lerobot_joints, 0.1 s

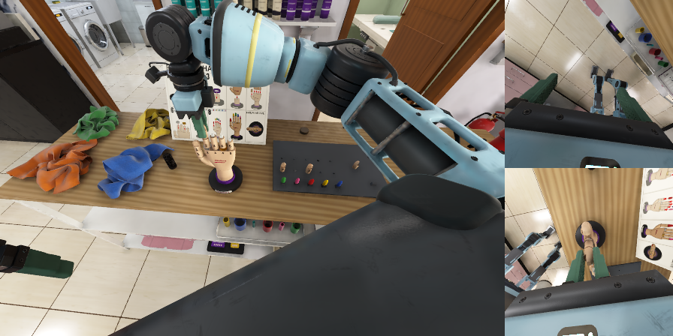R joints 121 14 -82 74 92 -100 -3, 565 -58 1025, 0 0 -100, 90 -45 0, 17. L joints 125 66 -78 139 -72 101 -105, 326 263 1033, 0 0 -100, 0 -100 0, 110. Torso joints 413. Base. Head -24 51. Camera 179 -31 1313, 57 -26 -78, -41 -91 0
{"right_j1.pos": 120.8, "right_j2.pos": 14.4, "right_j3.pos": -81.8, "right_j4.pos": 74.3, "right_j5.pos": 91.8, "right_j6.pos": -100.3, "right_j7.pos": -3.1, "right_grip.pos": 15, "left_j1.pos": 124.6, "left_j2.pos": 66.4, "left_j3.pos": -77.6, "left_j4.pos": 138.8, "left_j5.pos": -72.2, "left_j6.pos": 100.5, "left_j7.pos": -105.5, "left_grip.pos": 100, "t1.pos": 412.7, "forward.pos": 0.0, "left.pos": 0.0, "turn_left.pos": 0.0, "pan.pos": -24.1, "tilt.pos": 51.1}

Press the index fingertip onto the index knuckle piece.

{"right_j1.pos": 120.2, "right_j2.pos": 14.6, "right_j3.pos": -82.1, "right_j4.pos": 74.6, "right_j5.pos": 91.5, "right_j6.pos": -99.9, "right_j7.pos": -3.1, "right_grip.pos": 0, "left_j1.pos": 124.7, "left_j2.pos": 66.3, "left_j3.pos": -77.6, "left_j4.pos": 138.7, "left_j5.pos": -72.2, "left_j6.pos": 100.6, "left_j7.pos": -105.5, "left_grip.pos": 100, "t1.pos": 412.3, "forward.pos": 0.0, "left.pos": 0.0, "turn_left.pos": 0.0, "pan.pos": -24.2, "tilt.pos": 51.1}
